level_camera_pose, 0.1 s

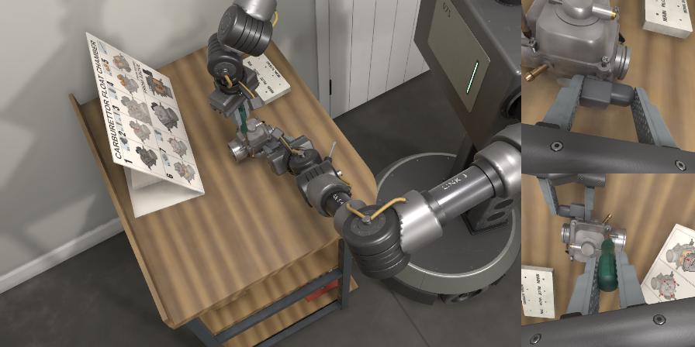R -167 994 722, 0 100 0, -63 0 -78, 18. L -97 1156 741, -40 58 71, 87 0 48, 50. Base. Camera 1989, -10 86 49, 99 12 0
R458748431500600500437500422018 L476789435460558571587500548050 B500500500

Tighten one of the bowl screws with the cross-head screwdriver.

R458749431500600500437500422001 L476789435460558571587500549041
